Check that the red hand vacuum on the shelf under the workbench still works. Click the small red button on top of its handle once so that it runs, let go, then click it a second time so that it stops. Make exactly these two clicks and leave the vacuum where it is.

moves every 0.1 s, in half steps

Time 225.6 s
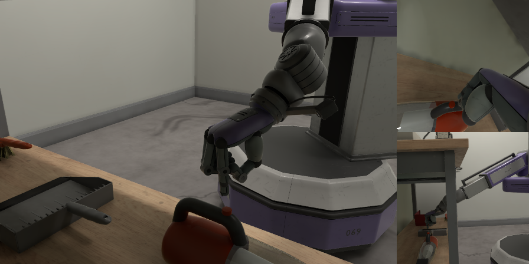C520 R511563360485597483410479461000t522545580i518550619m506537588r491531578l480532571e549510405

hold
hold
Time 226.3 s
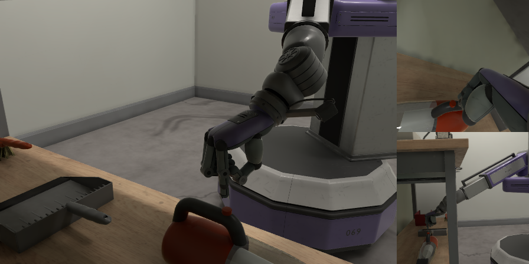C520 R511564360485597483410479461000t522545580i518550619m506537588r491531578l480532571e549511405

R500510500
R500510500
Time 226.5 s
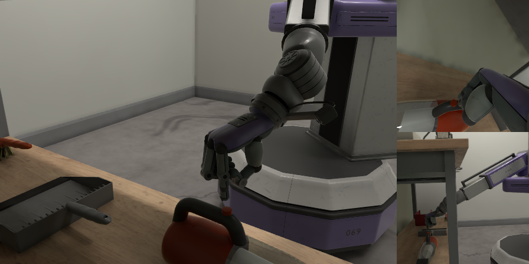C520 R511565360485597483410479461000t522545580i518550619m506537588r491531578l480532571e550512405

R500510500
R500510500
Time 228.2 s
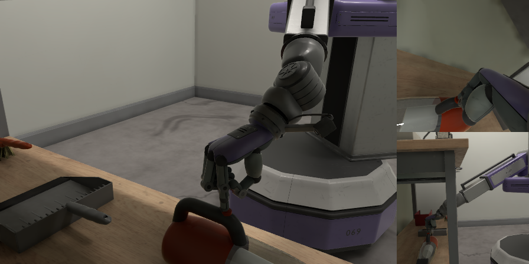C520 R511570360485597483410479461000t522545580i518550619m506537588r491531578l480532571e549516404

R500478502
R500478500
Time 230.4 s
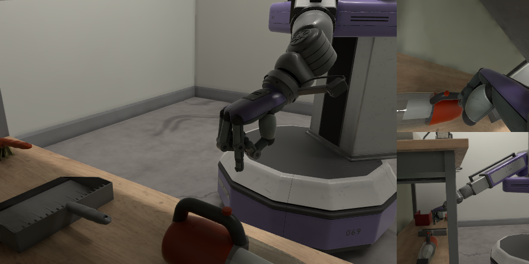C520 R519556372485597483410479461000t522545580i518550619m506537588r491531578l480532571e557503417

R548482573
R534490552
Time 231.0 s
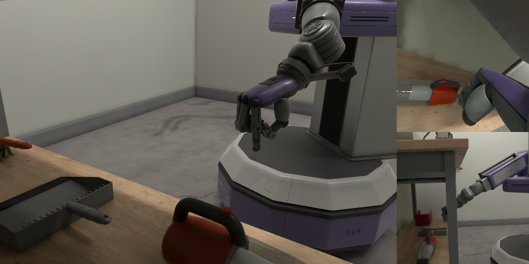C520 R527554383485597483410479461000t522545580i518550619m506537588r491531578l480532571e564500428

Rt499500502i500503501
Rt498498513i499516504m499504508r500501506l500500501
Rt496480535i499529504m498524528r498512526l499505513
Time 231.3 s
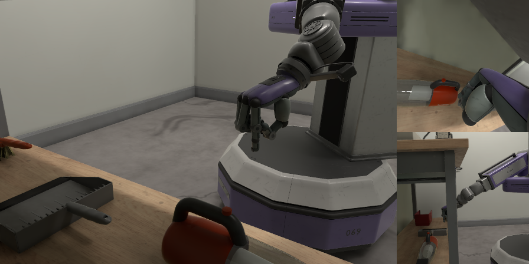C520 R527554383485597483410479461000t522545581i518552620m506537588r491531578l480532571e563500428

Rt495458538i502545499m498544533r497536541l495524530
Rt495448526i504534497m499555524r495563534l491552530
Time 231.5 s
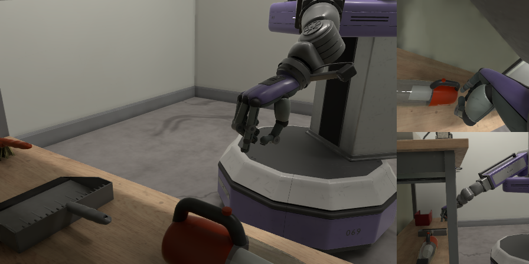C520 R527554383485597483410479461026t518528613i517580623m504559614r489544605l478538586e563500428

Rt498466510i504524496r498556516l493558515
Rt499481501m500523501r501535501l497543499
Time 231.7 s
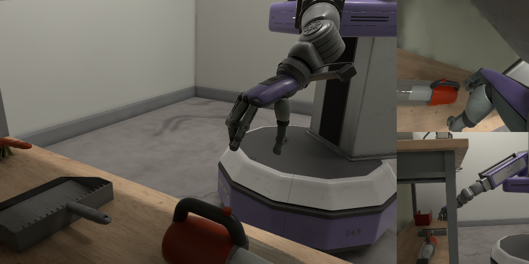C520 R527554383485597483410479461084t516497623i520599620m504592623r486588623l472578605e563500428

Rm500513499r501514498l501519495
Rr500508498l501508497
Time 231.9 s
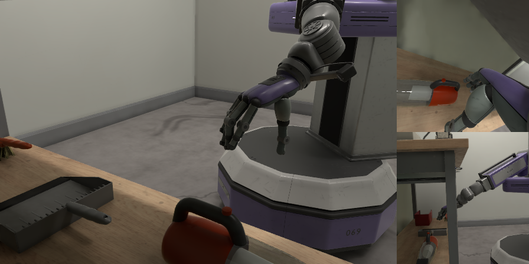C520 R527554383485597483410479461093t515491623i521603619m504601623r488600621l472596601e563500428

Rl500504498
Rr500503499l499504498
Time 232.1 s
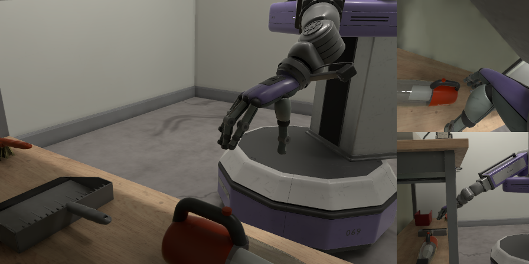C520 R527554383485597483410479461093t515490622i521604619m504605622r487604620l472599600e563500428

hold
hold
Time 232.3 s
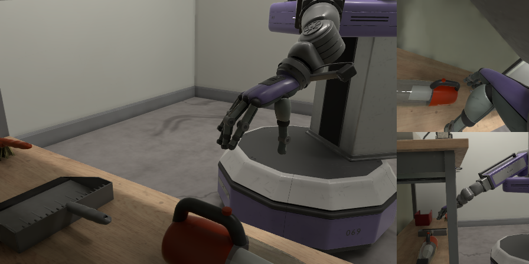C520 R527554383485597483410479461093t515490622i521604619m504605622r487605619l472601599e563500428

hold
hold
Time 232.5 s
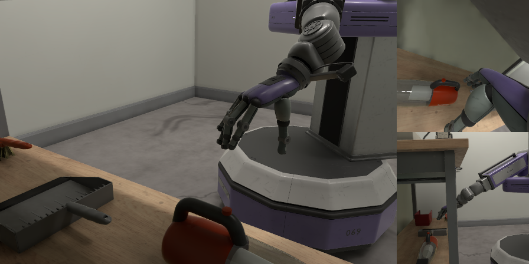C520 R527554383485597483410479461093t515490622i521604619m504605622r487605619l471602598e563500428

hold
hold
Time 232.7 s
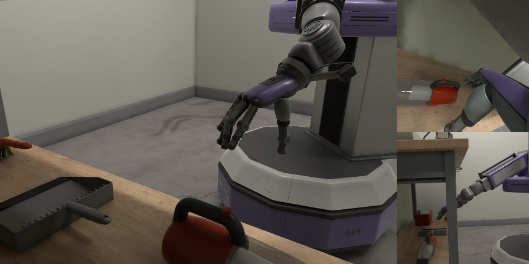C520 R527554383485597483410479461093t515490622i521604619m504605622r487605619l471602598e563500428

done
